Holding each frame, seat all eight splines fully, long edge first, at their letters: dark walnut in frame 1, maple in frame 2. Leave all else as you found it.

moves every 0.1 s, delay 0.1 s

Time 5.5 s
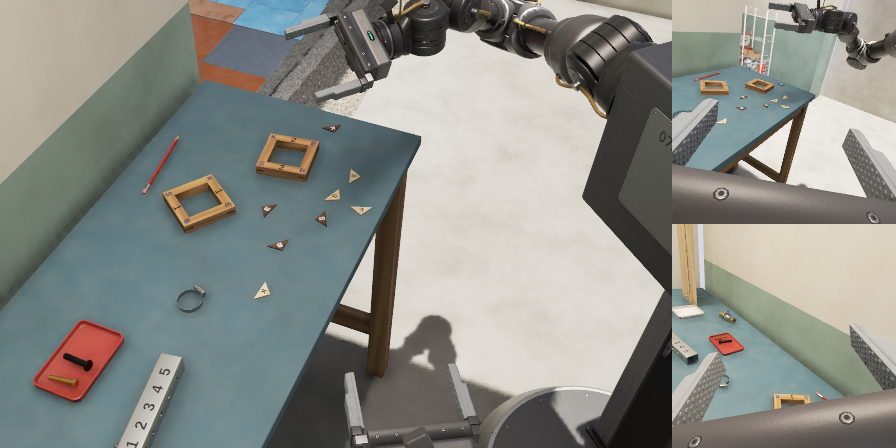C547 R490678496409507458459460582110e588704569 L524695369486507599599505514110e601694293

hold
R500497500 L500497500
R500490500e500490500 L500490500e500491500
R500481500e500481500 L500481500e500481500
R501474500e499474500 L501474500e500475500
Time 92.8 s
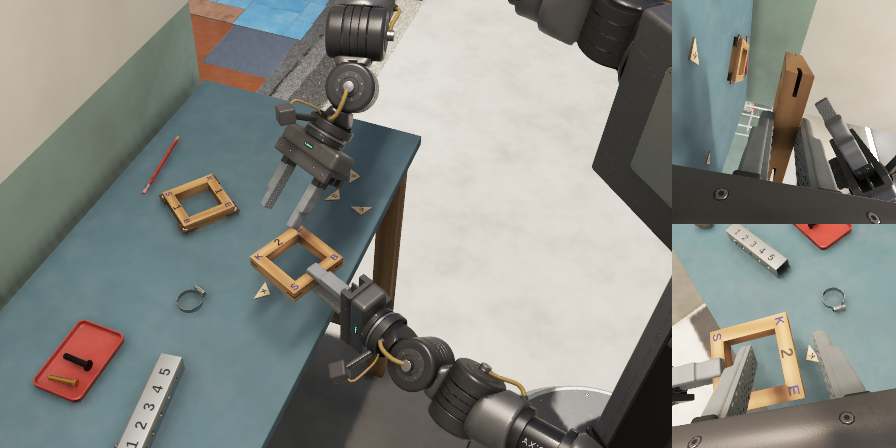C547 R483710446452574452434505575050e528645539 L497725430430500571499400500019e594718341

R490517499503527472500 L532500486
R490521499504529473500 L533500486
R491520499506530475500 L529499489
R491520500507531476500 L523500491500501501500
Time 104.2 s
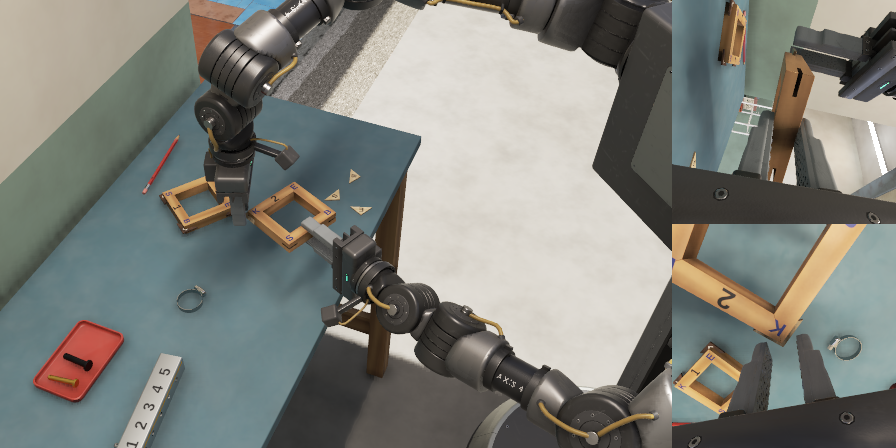C547 R466726461500600500500500400026e512635497 L493725454430500572500400500019e588716363

R501477517500473500500
R517472525500460500500
R528474531500452500500e516471542
R531481533500450500500
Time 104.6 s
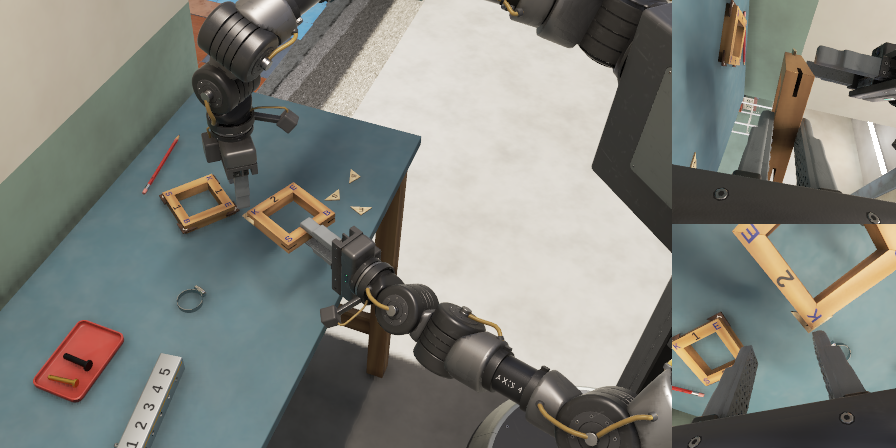C547 R467717468500600500539500408050e514630501 L493725454430500572500400500019e588716363

R531492533500449500500e517489543
R529501531500450500500e516499542
R530511531501449499500e516505540
R530516532501450499500e516512539
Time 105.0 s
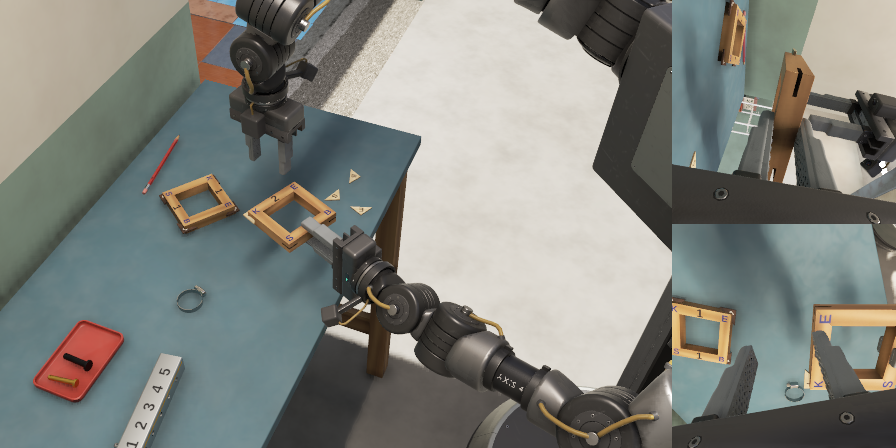C547 R479715481499600499588500453050e521624519 L493725454430500572500400500019e588716362

R531519532500450500500
R531520532500449500500
R530521531500449500500e520519537
R530522532501449500500
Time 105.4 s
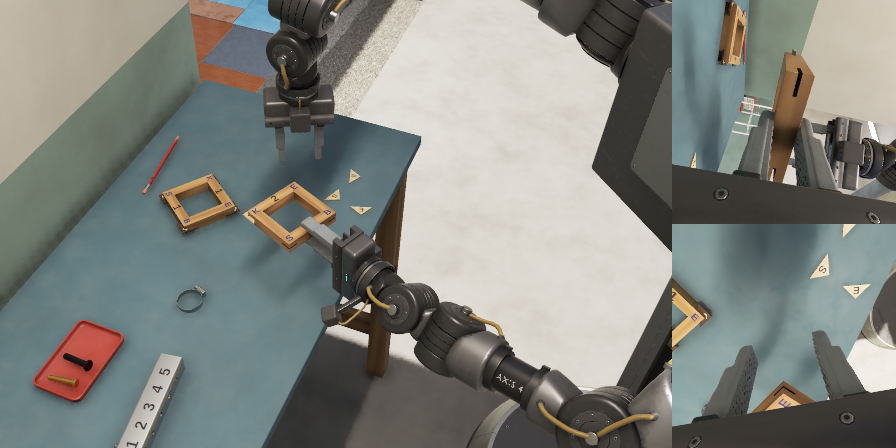C547 R491722493500600500598501520050e527629534 L493725454430500572500400500019e588716362

R530522531500450500500
R530522531500450500500e525523533
R530521531500450499500
R530522531501450500500
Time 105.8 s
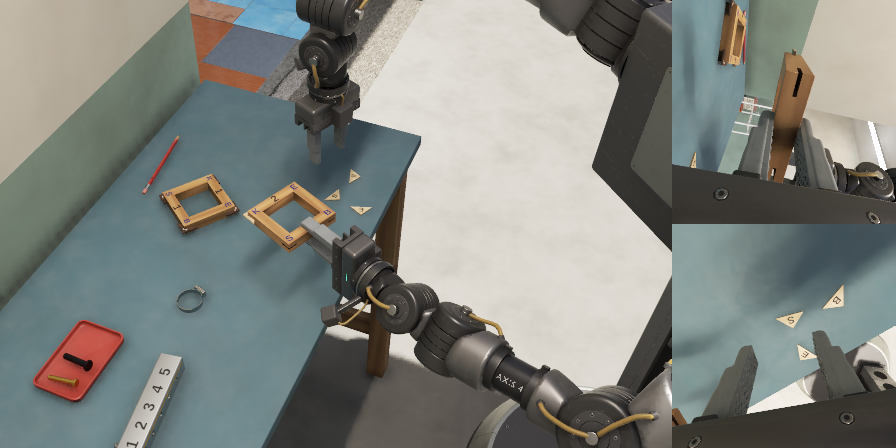C547 R502731506500600499564501577050e536637548 L493725454430500572500400500019e588716362

R526525527500456500500e525523524
R522529522500463500500e522523521
R514528515500477500500e512519510
R507523507500489500500e503513503
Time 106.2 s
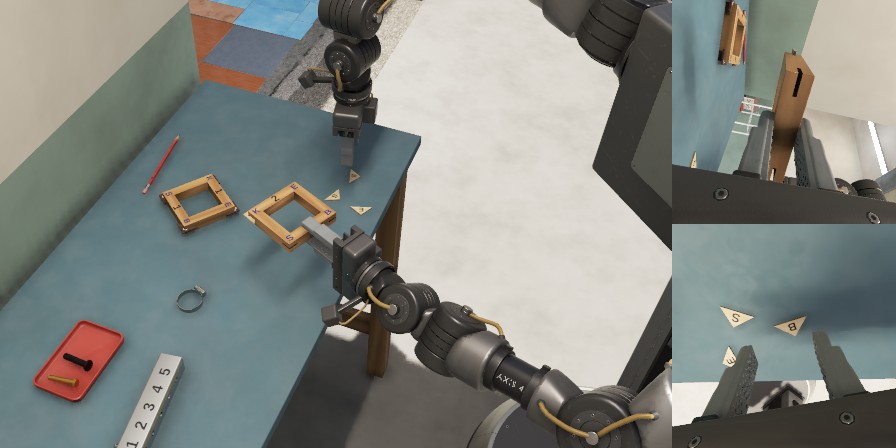C547 R512741516500600500513500599050e546646558 L493725454430500572500400500019e588716363

R501513501500497500500
hold
hold
hold
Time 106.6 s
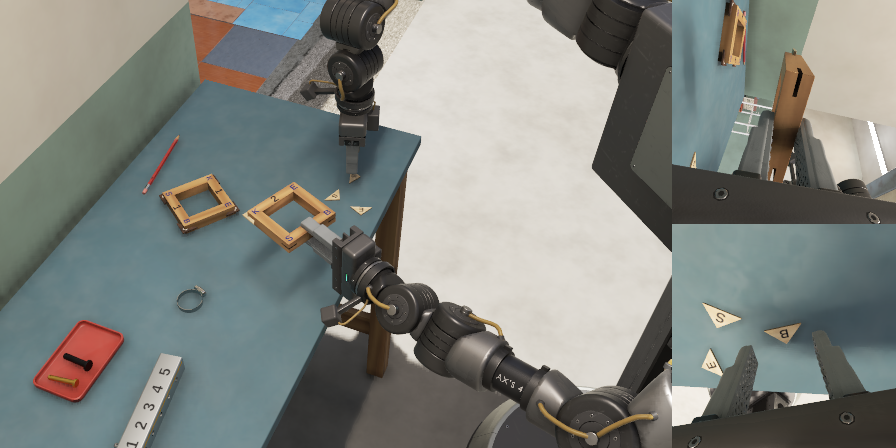C547 R513746517500600500508500600050e547649559 L493725454430500572500400500019e588716362

hold
R500508500
R500516500
R501522500
R500521499
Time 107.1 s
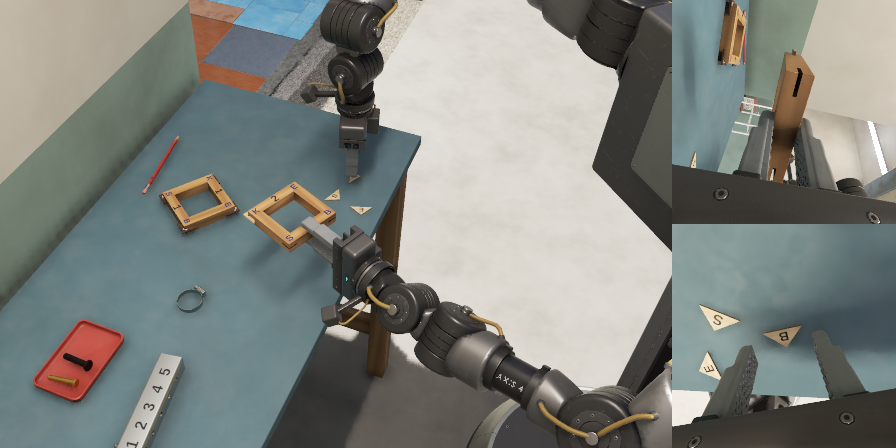C547 R513749517500600500508500600050e546650558 L493725454430500572500400500019e588716362

R500517499
R500512500
hold
R501502500
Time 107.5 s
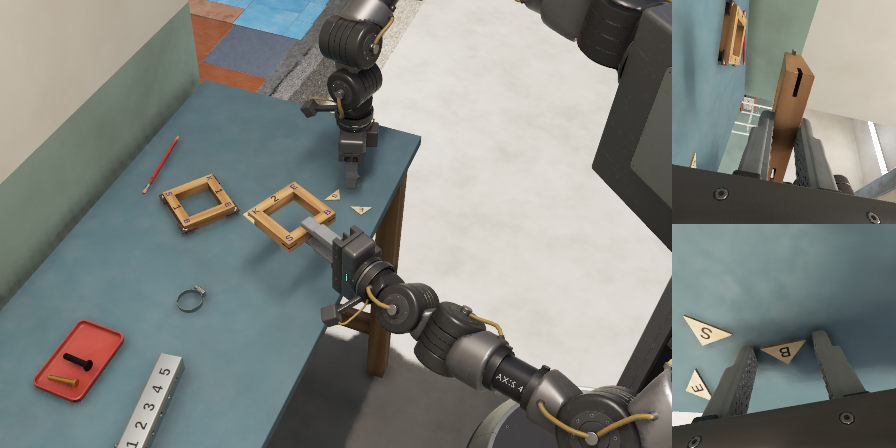C547 R512756517500600500508500600050e544652556 L493725454430500572500400500019e588716362

hold
hold
R501502500500500500460
R501502500500500500460
R501502500500500500460
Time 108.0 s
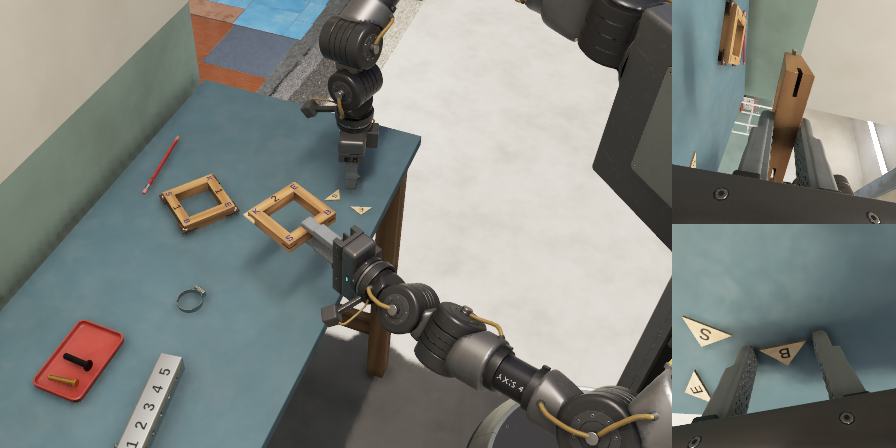C547 R512756517500600500508500600050e544652556 L493725454430500572500400500019e588716362

R501502500500500500460
R500502500500500500490
R500502500500500500490
R500501500500500500490
R500494500
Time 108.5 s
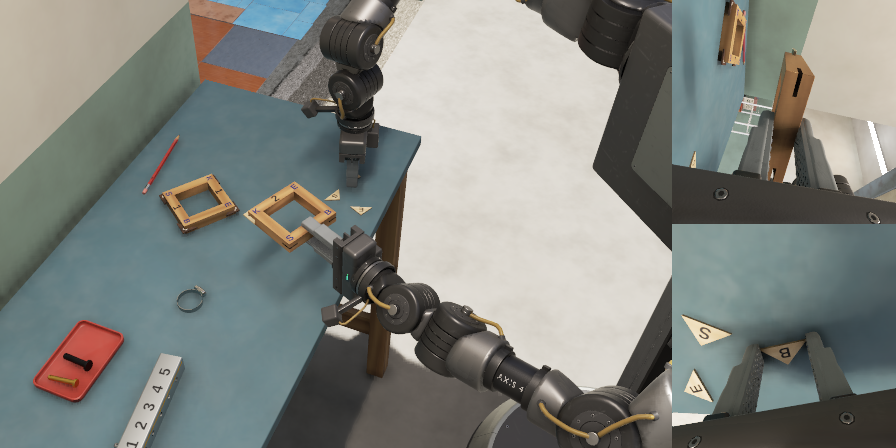C547 R513756517500600500508500600038e544652556 L493725454430500572500400500019e588716362

R500484499
R500471496500499500500
R501462489
R502462476501498501500
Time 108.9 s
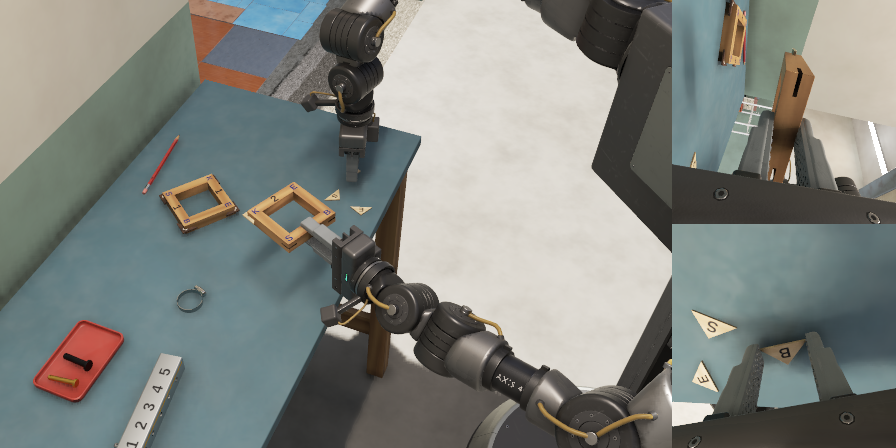C547 R512751516500600500508500600038e546651558 L493725454430500572500400500019e588716362

R501467463
R501475453500498502500
R501480449
R503483448500498502500
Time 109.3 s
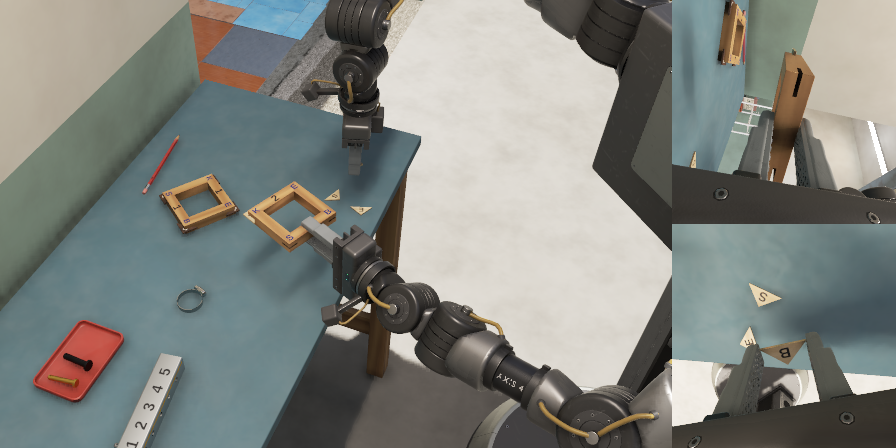C547 R513737504498600500505500600038e541646553 L493725454430500572500400500019e588716362

R502483448
R503483447500498502500e468479457
R502483447500499502500e470475454
R502483447500499502500
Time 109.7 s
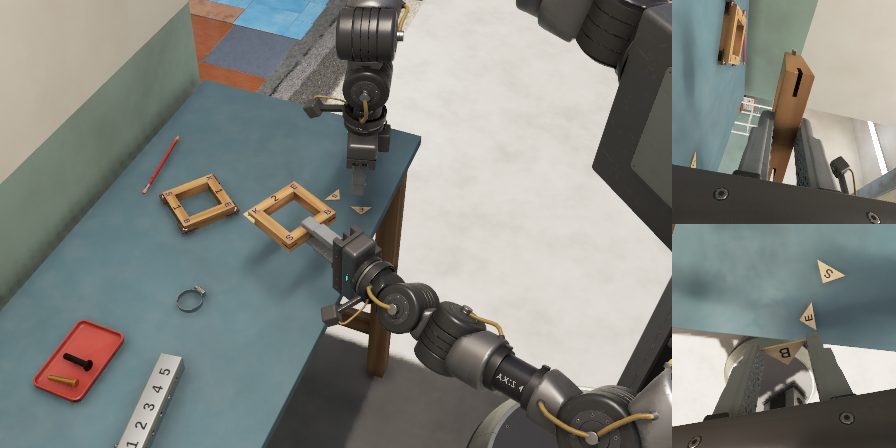C547 R514731484495600500503500600038e528641539 L493725454430500572500400500019e588716362

R501484449500499502500
R494488458e483480457
R486492469500499501500e489482467
R480497483e494490482
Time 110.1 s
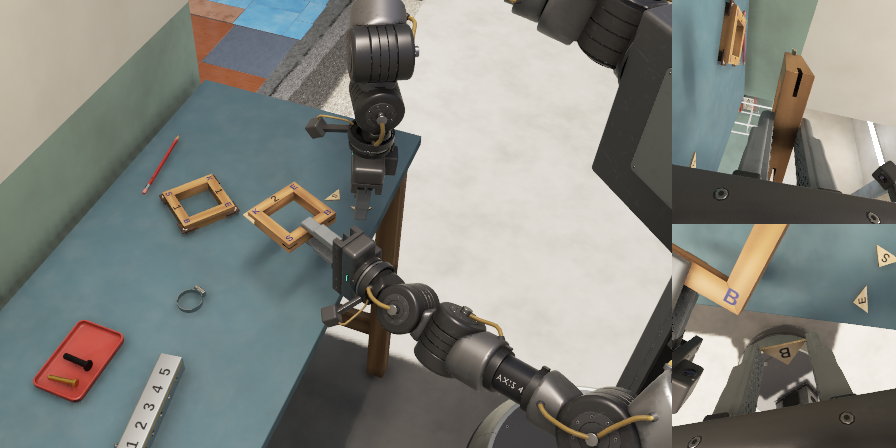C547 R514725464492600501502499600038e519633520 L493725454430500572500400500019e588716362

R482501494e497500494
R488502500e499502500
Re500501501
hold
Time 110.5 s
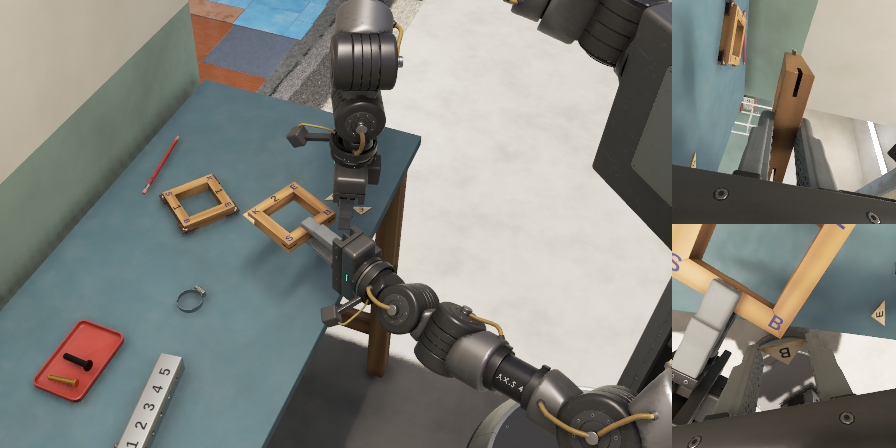C547 R508725460492600501502500600038e517631515 L493725454430500572500400500019e588716363

hold
hold
R498500501
R496500502499500500500
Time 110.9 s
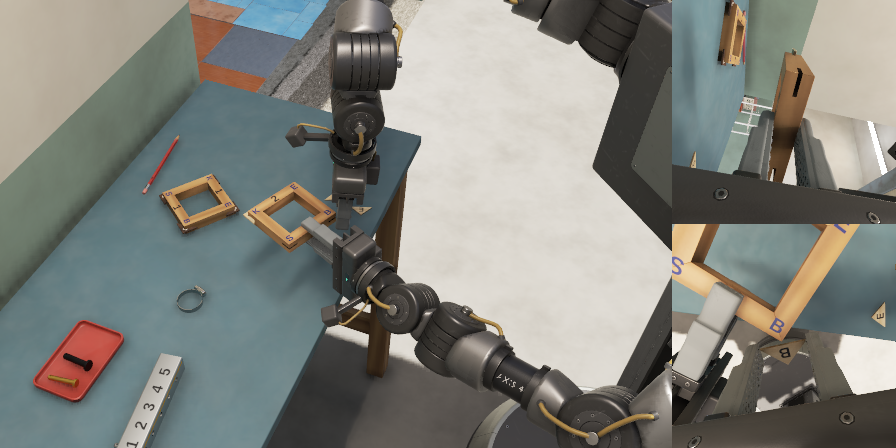C547 R507724460492600500502500600038e517631515 L493725454430500572500400500019e588716363

R496500501
R498500500
R499501499
R500502499
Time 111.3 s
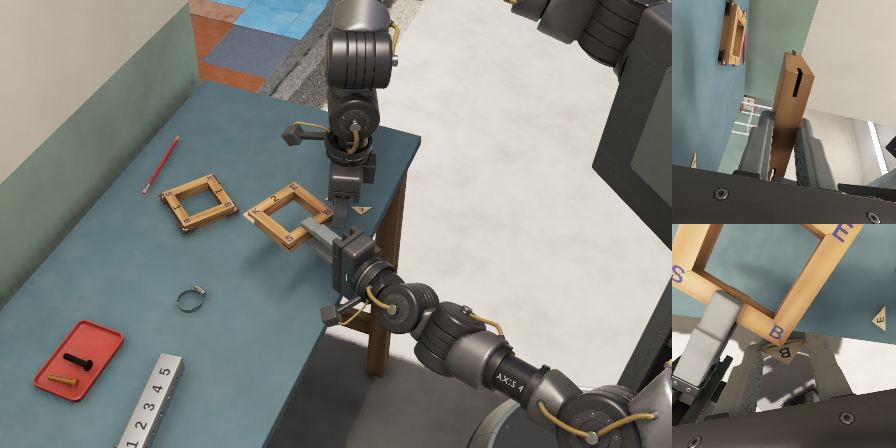C547 R506725460492600500502501600038e517631516 L493725454430500572500400500019e588716363

R500502500
R500502500
R499503500500500499500
R499503500500500498500
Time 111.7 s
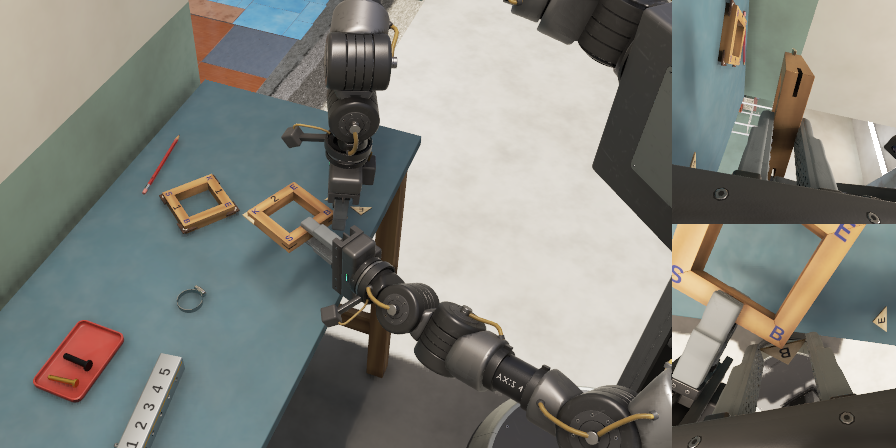C547 R506725460492600500502501600038e517632515 L493725454430500571500400500019e588716363

R499501500500500497500
R498499500500501496500 L501498500501500500500
R498498500500501496500
R497499500500500496500
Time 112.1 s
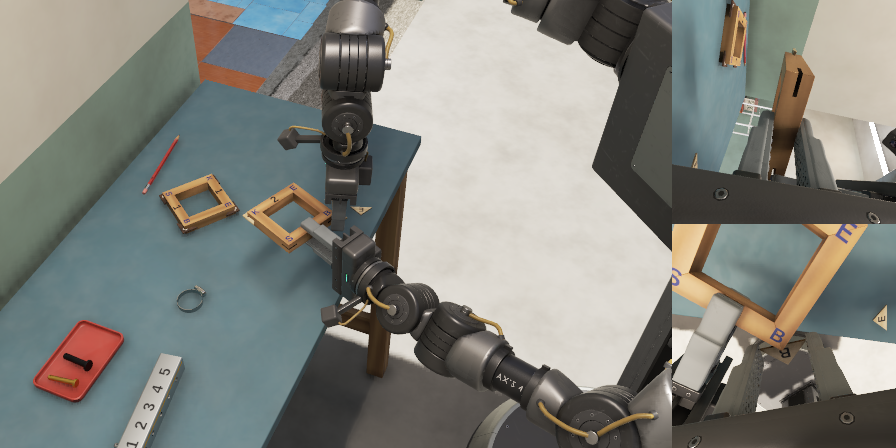C547 R505726460496600500502501600038e517632515 L493725454430500571500400501019e588716363

R498499500
hold
hold
hold
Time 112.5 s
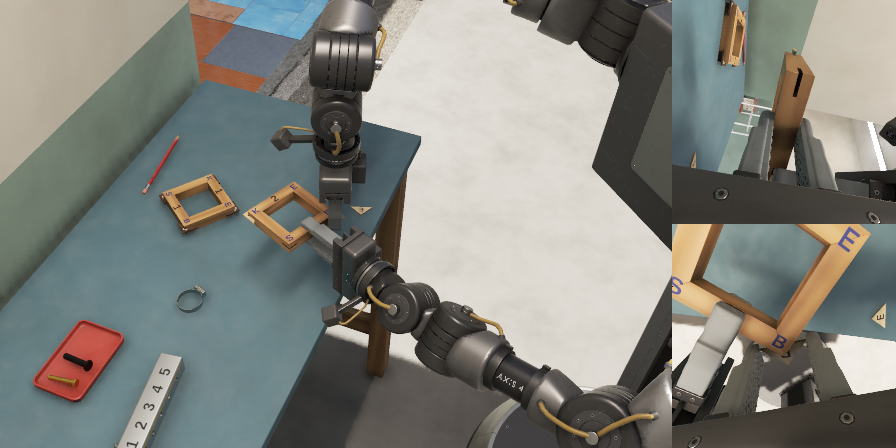C547 R505725460500600500502500600038e517632515 L493725454430500571500400500019e589716363

R501500500500500500510
R501500500500500500506
hold
hold
R502500500
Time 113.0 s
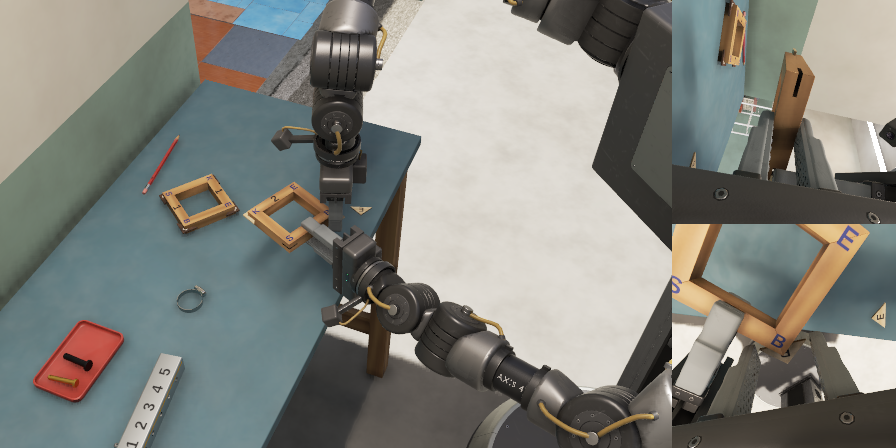C547 R505725460500600500502500600044e517632515 L493725454430500571500400500019e589716363

R506501499
R509501499500499499500
R510502499
R508501500
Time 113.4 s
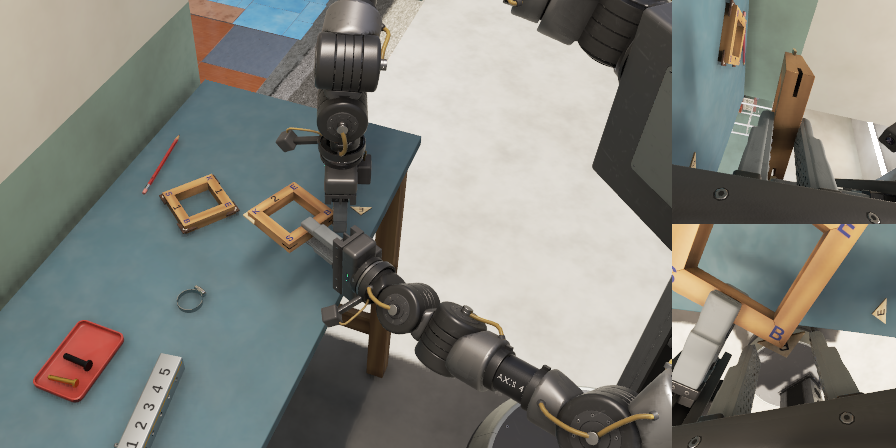C547 R507726460500600500501500600044e517632515 L493725454430500571500400500019e589716363

R505501500
hold
hold
R500499500500500500479
hold
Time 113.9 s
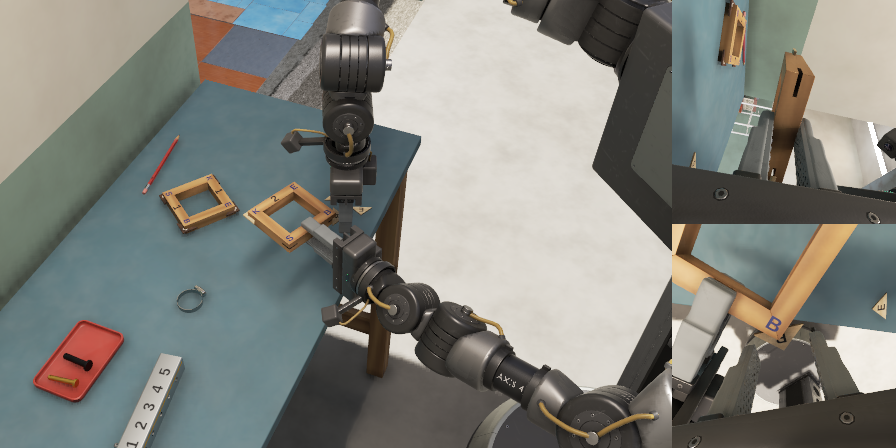C547 R509726460500600500501500600044e517633515 L493725454430500571500400500019e589716363

hold
hold
hold
hold
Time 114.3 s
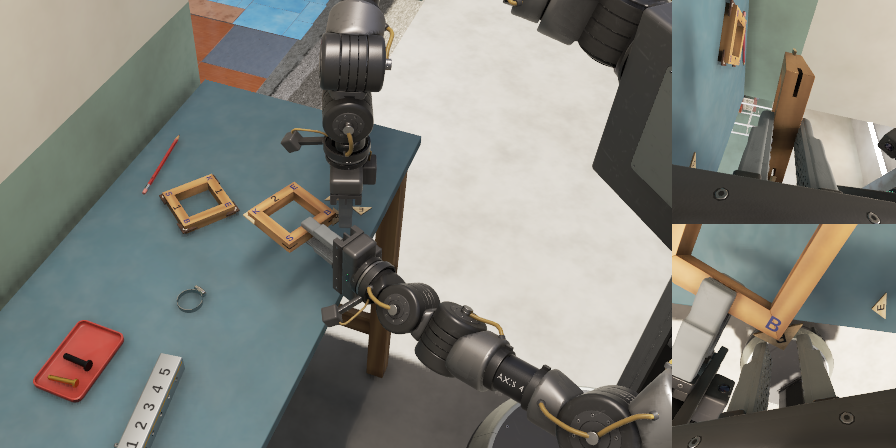C547 R509726460500600500501500600023e517632515 L493725454430500571500400500019e589716363

R499500499
R498500499
R496500500
R495500500
R495500500
